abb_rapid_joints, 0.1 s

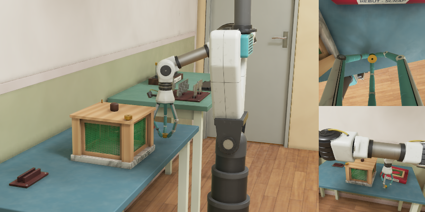R joints 109 91 -130 106 -97 68 -27, 359 -469 796, 0 0 -100, -72 -69 0, 22, tips 0 -16 198, 16 9 199, -15 10 199. Torso joints 355. Base. Camera -210 1549 1407, 28 -93 -22, -96 -29 2
MoveAbsJ [108.7,91.1,-130.0,105.8,-97.5,67.8,-27.3], vmax, fine, tool0;
g_MoveTo 22.0;
Set_thumb [0.0,-15.8,197.8];
Set_index [15.7,8.9,198.7];
Set_middle [-15.5,10.0,199.1];
Set_torso [355.2];
Set_base [0.0,0.0,0.0];

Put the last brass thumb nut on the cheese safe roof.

MoveAbsJ [111.1,93.3,-125.2,108.0,-96.6,75.1,-37.2], vmax, fine, tool0;
g_MoveTo 7.2;
Set_thumb [0.0,5.5,189.3];
Set_index [-13.2,-7.3,185.3];
Set_middle [15.0,-9.1,184.6];
Set_base [0.0,0.1,0.0];
